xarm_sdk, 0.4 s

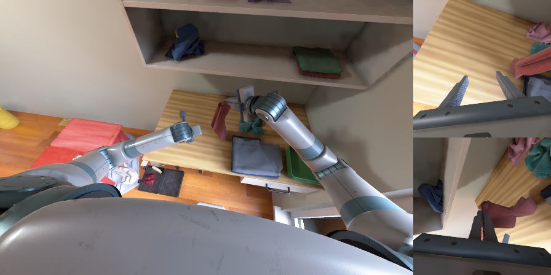R 626 -3 1176, 65 49 -58, -46 -35 -82, 5. L 539 162 975, 53 0 -85, 36 -91 22, 80. Base. Head 10 58. Camera 123 12 1641, 52 9 -85, 17 -98 0
right.set_servo_cartesian([625.9, -3.4, 1176.3, -125.3, 0.0, -53.1])
right.set_gripper_position(31)
left.set_servo_cartesian([538.6, 162.4, 975.4, 165.4, -28.8, 28.6])
left.set_gripper_position(530)
base.move(0.0, 0.0, 0.0)
head.move(10.0, 58.0)

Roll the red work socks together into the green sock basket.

right.set_servo_cartesian([625.8, -3.4, 1176.7, -125.2, 0.1, -53.2])
right.set_gripper_position(18)
left.set_servo_cartesian([538.9, 160.6, 975.5, 165.4, -28.8, 28.6])
base.move(0.1, 0.0, 0.0)
